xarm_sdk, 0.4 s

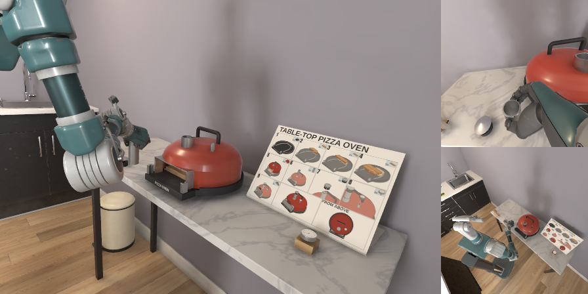R 532 16 995, 39 59 -70, 83 -56 0, 35, tips 15 22 124, 24 72 125, 6 73 126, -9 40 58, -21 40 53. Base. Camera -251 -688 1284, 89 37 -26, 40 -91 9
arm.set_servo_cartesian([531.7, 16.1, 994.9, -179.7, -45.2, 55.8])
arm.set_gripper_position(309)
arm.move_thumb(14.6, 22.1, 124.2)
arm.move_index(24.0, 71.7, 125.5)
arm.move_middle(6.3, 72.5, 125.5)
arm.move_ring(-9.4, 40.2, 58.1)
arm.move_little(-21.2, 40.1, 53.0)
base.move(0.0, 0.0, 0.0)

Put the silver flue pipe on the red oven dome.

arm.set_servo_cartesian([531.1, 15.1, 997.2, -179.7, -45.3, 55.8])
arm.set_gripper_position(182)
arm.move_thumb(16.5, 41.7, 119.2)
arm.move_index(22.3, 62.2, 123.3)
arm.move_middle(6.4, 62.2, 122.2)
arm.move_ring(-10.5, 41.2, 56.9)
arm.move_little(-21.4, 41.7, 51.4)
